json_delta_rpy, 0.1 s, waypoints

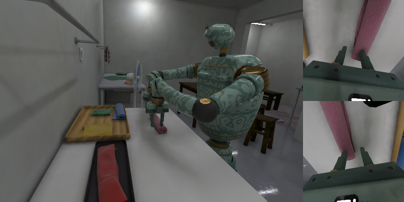R 460 -101 59, 4 1 -100, 100 1 4, 42. L 462 63 42, -2 -1 -100, -100 -1 2, 42. Base. Camera 686 835 386, -23 -94 -26, -97 22 6

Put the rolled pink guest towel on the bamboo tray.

{"right": {"position": {"x": -3.9, "y": 0.9, "z": 0.0}, "rotation": {"roll": 0.4, "pitch": -2.2, "yaw": 0.0}, "grip": 0.58}, "left": {"position": {"x": 0.1, "y": -0.7, "z": -0.2}, "rotation": {"roll": 0.1, "pitch": 0.9, "yaw": -0.1}}, "base": {"forward": -0.1, "left": 0.0, "turn_left": 0.0}}
